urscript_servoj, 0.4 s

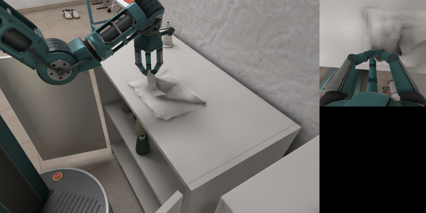R joints -45 27 89 36 -95 124, 365 372 851, 0 0 -100, 35 -94 0, 0, tips 0 -7 154, 9 5 154, -7 4 155. Torso joints 657. Camera 570 -262 1287, -19 72 -67, 97 26 1
servoj([-0.7774, 0.4629, 1.5519, 0.6323, -1.6643, 2.1612])
rq_move(255)
set_thumb([0.000, -0.007, 0.154])
set_index([0.009, 0.005, 0.154])
set_middle([-0.007, 0.004, 0.155])
set_torso([0.657])

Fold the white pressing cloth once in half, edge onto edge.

servoj([-0.8018, 0.4051, 1.5611, 0.7073, -1.7738, 1.9536])
set_thumb([0.000, 0.001, 0.150])
set_index([-0.001, -0.001, 0.149])
set_middle([0.004, -0.002, 0.148])
